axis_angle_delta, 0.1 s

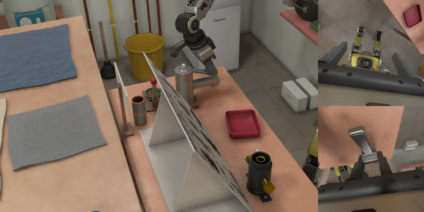R 245 -467 39, -35 17 -92, -44 -90 0, 32. L 278 17 364, 0 0 -100, 0 -100 0, 110. Base. Camera 1273 350 855, -55 -59 -59, -69 72 -8

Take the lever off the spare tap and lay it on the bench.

right position: 0.7 -0.8 0.8; rotation: -0.44 -0.89 0.09 17.4; gripper: 2.1
